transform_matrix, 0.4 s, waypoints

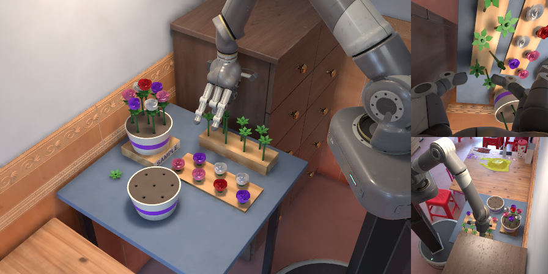R 338 -456 935, 4 4 -100, 60 80 5, 47, tips 0 -37 159, 30 125 157, 0 34 161, -30 125 157. Base. Camera 574 713 1827, -11 -75 -65, -99 15 0
matrix: -0.798 0.601 0.035 0.338 0.602 0.797 0.036 -0.456 -0.007 0.050 -0.999 0.935; gripper: 0.047; thumb: 0.000 -0.037 0.159; index: 0.030 0.125 0.157; middle: 0.000 0.034 0.161; ring: -0.030 0.125 0.157
base: 0.000 0.000 0.000

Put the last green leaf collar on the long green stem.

matrix: -0.840 0.542 0.033 0.380 0.543 0.839 0.041 -0.412 -0.005 0.053 -0.999 0.999; gripper: 0.049; index: 0.030 0.124 0.157; middle: 0.000 0.035 0.161; ring: -0.030 0.124 0.157
